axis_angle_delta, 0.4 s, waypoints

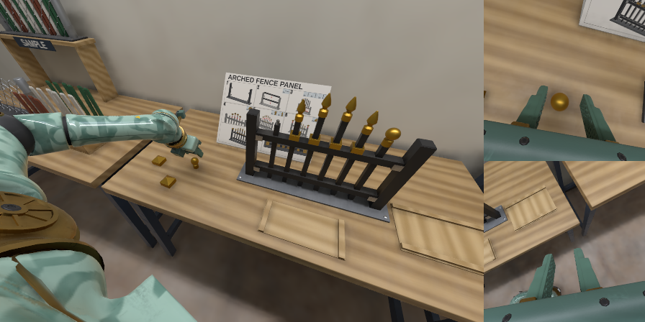R 408 -463 394, 50 0 -86, 0 -100 0, 28. L 516 508 77, 48 13 -87, 26 -96 0, 47. Base. Head 35 44. Camera 180 48 550, 59 42 -69, 58 -82 0

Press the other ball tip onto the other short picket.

left position: -0.2 0.0 -4.9
base: 0.0 0.0 0.0
